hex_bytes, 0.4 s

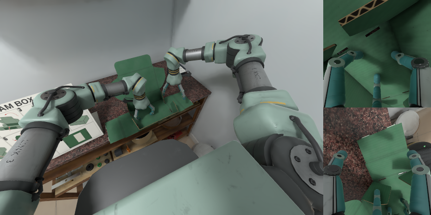R 89 499 533, 13 99 3, -35 7 -93, 142, tips 0 -82 147, 72 41 147, -70 40 148. L -113 558 396, 0 100 -1, -48 1 87, 74, tips 0 45 147, 39 -22 146, -38 -22 146. Base. Head -24 51. Camera 1395, 0 78 62, 100 0 0

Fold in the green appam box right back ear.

61B8D98CD8008008000078008008008008008007F88107FB8048028018008008006CA8008008008008008007F180180A800800800800800
